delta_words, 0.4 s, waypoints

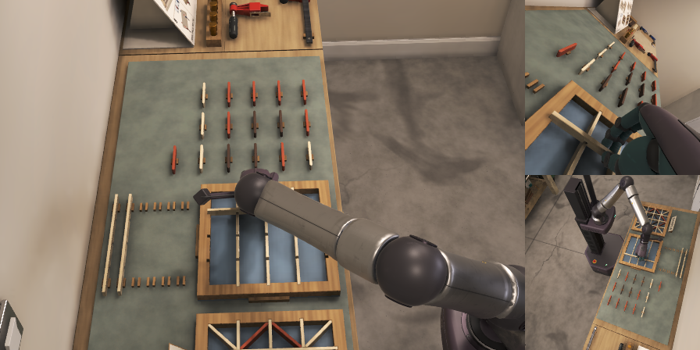R -41 1201 919, 4 100 6, -4 -6 100, 1, tips 15 39 124, 24 55 125, 7 55 125, -10 43 56, -22 42 50. Base. Camera 1254, -1 77 64, 100 2 0

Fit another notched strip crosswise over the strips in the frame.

R down 4 tipaway 0 close 1t502516494i498492497m498493496r500499500l500500500 B500500500
